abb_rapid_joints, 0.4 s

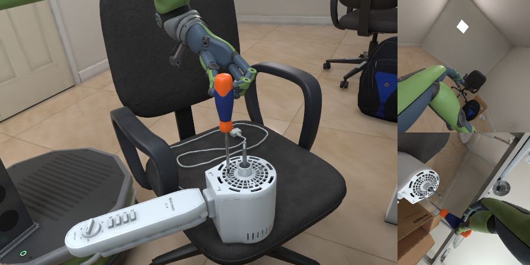R joints 99 62 28 120 31 -103 -108, 15 -724 774, -91 -38 -15, 40 -87 -27, 21, tips 27 48 146, 23 86 145, 6 82 146. L joints -21 52 0 139 -4 -83 56, 533 -87 1014, 38 -88 -27, -92 -36 -12, 118, tips 15 27 141, 23 -110 144, 6 -110 144. Torso joints 526. Camera -432 -980 987, 72 47 -52, 50 -86 -10
T_ROB_R: MoveAbsJ [98.9,61.5,27.5,120.1,31.4,-103.1,-108.4], vmax, fine, tool0;
T_ROB_R: g_MoveTo 20.5;
T_ROB_R: Set_thumb [26.5,48.5,145.6];
T_ROB_R: Set_index [23.5,86.4,145.2];
T_ROB_R: Set_middle [5.5,81.6,146.4];
T_ROB_L: MoveAbsJ [-20.7,51.6,0.3,138.9,-4.3,-82.9,55.7], vmax, fine, tool0;
T_ROB_L: g_MoveTo 118.1;
T_ROB_L: Set_thumb [15.1,27.5,140.9];
T_ROB_L: Set_index [23.2,-110.2,143.8];
T_ROB_L: Set_middle [6.1,-110.3,143.7];
Set_torso [525.7];

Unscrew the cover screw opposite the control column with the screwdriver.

T_ROB_R: MoveAbsJ [98.6,60.9,23.7,122.9,24.8,-102.5,-107.8], vmax, fine, tool0;
T_ROB_R: g_MoveTo 5.6;
T_ROB_R: Set_thumb [27.7,88.6,130.5];
T_ROB_R: Set_index [23.1,63.5,141.8];
T_ROB_R: Set_middle [6.0,66.1,142.1];
